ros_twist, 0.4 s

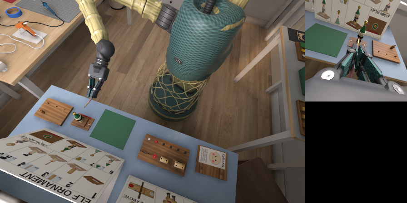R 721 -162 90, 78 33 -53, 39 -92 0, 5. Base. Camera 825 258 734, -39 -24 -89, -66 75 8

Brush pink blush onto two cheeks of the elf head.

twist: {linear: {x: 0.036, y: -0.002, z: -0.038}, angular: {x: 0.00, y: 0.01, z: -0.02}}
gripper: {position: 0.000}
cmd_vel: {linear: {x: 0.000, y: 0.000}, angular: {z: 0.000}}
